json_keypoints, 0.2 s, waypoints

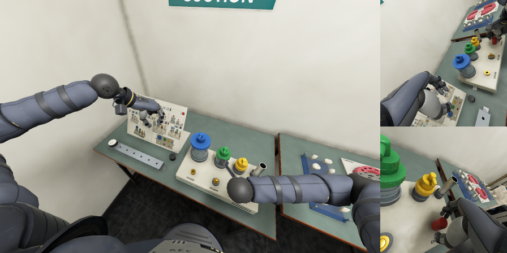R 346 -183 875, 0 0 -100, 57 -82 0, 41, tips 15 19 124, 24 74 125, 7 74 125, -10 40 64, -21 40 56. L 480 241 1081, 0 0 -100, -64 76 0, 26, tips 15 -26 124, 24 -67 125, 6 -67 126, -10 -40 66, -21 -39 60. Base. Camera 129 15 1471, 67 13 -73, 19 -98 0
{"right": {"points": [345.9, -182.7, 995.0, 328.5, -157.8, 875.1, 363.1, -207.7, 875.0], "thumb": [15.0, 18.7, 124.2], "index": [23.6, 74.4, 124.9], "middle": [6.6, 74.5, 125.0], "ring": [-9.8, 40.3, 63.8], "little": [-21.2, 39.5, 56.2]}, "left": {"points": [479.3, 240.7, 1201.3, 464.8, 258.3, 1081.2, 494.4, 223.2, 1081.3], "thumb": [15.3, -26.4, 124.1], "index": [23.9, -67.3, 125.3], "middle": [6.0, -67.3, 125.5], "ring": [-9.8, -40.0, 66.0], "little": [-21.0, -39.3, 59.5]}, "base": [0.0, 0.0, 0.000]}

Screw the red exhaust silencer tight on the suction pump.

{"right": {"points": [346.0, -182.6, 994.9, 327.4, -158.4, 875.0, 364.3, -206.9, 874.9], "thumb": [14.5, 18.0, 124.2], "index": [23.6, 74.5, 124.9], "ring": [-9.8, 40.3, 65.8], "little": [-20.4, 38.7, 57.8]}, "left": {"points": [479.3, 240.7, 1201.3, 464.8, 258.4, 1081.2, 494.5, 223.3, 1081.3], "thumb": [15.3, -25.8, 124.6], "index": [23.8, -66.9, 125.3], "middle": [5.9, -67.3, 125.5], "ring": [-9.9, -40.0, 65.9], "little": [-21.5, -39.3, 59.0]}, "base": [-0.1, 0.0, 0.000]}
